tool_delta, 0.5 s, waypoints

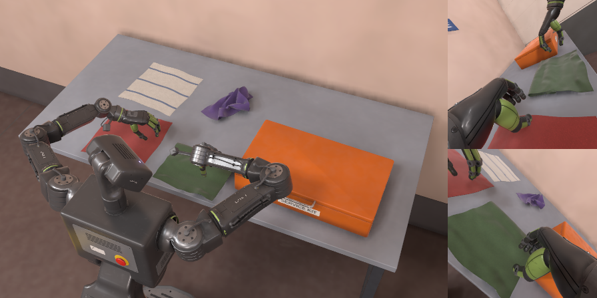R -98 1475 1241, -2 100 1, 24 0 97, 36, tips 15 21 124, 21 72 126, 4 73 126, -13 73 122, -27 75 109. L -330 1491 1434, 39 92 -6, -92 39 -7, 36, tips 15 -23 124, 21 -73 125, 4 -73 125, -12 -73 122, -28 -75 109. Base. Camera 1562, -2 74 67, 100 2 0

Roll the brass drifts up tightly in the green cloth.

R500474522500500497499t500500500i500500500m500500500r500500500l500501500 L610477518472483441501t500501500i500501500m500501500r500500500l500500500 B500500500
